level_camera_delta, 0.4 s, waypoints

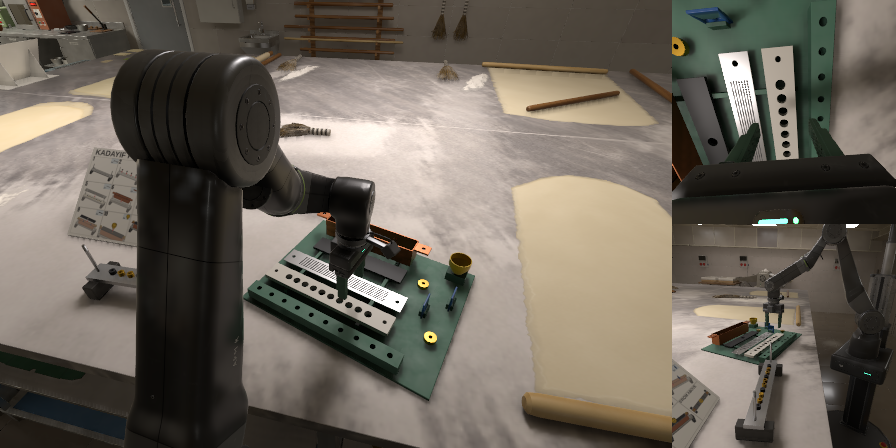R 33 560 514, 0 100 0, -52 0 -86, 66. Base. Camera 677, 0 61 79, 100 0 0

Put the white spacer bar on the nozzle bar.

R440582539500501499500 B500500500
